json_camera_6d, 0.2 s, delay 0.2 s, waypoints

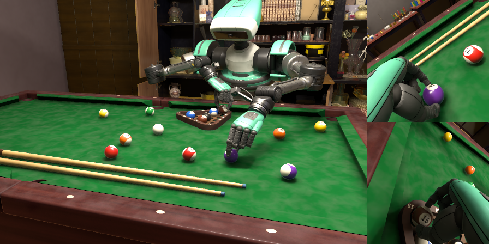R 181 -70 1415, 2 96 29, 80 16 -57, 22, tips 16 21 124, 15 71 125, 6 45 62, -10 42 56, -22 42 51. L 147 89 940, -29 94 18, 51 -1 86, 24, tips 15 -19 124, 15 -72 126, 7 -44 74, -10 -40 66, -22 -39 60. Base. Camera 396, -2 -96 -29
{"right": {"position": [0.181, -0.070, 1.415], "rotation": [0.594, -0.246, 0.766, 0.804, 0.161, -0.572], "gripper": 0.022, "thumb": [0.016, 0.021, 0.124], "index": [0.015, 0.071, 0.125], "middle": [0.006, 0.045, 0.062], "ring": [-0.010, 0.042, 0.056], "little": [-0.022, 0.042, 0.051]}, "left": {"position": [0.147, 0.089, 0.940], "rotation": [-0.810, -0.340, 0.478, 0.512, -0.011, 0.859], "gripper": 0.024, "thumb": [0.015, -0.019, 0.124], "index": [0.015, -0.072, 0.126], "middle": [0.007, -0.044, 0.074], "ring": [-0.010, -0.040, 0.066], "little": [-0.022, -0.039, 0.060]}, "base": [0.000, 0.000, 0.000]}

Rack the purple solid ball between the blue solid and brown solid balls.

{"right": {"position": [0.181, -0.064, 1.418], "rotation": [0.594, -0.246, 0.766, 0.804, 0.162, -0.572], "gripper": 0.006, "thumb": [0.016, 0.035, 0.122], "index": [0.017, 0.057, 0.122], "middle": [0.007, 0.045, 0.063], "ring": [-0.011, 0.042, 0.056], "little": [-0.022, 0.042, 0.051]}, "left": {"position": [0.147, 0.090, 0.941], "rotation": [-0.811, -0.339, 0.477, 0.511, -0.013, 0.859], "gripper": 0.007, "thumb": [0.016, -0.032, 0.122], "index": [0.017, -0.056, 0.122], "middle": [0.007, -0.044, 0.071], "ring": [-0.010, -0.040, 0.063], "little": [-0.021, -0.039, 0.057]}, "base": [0.000, 0.000, 0.000]}
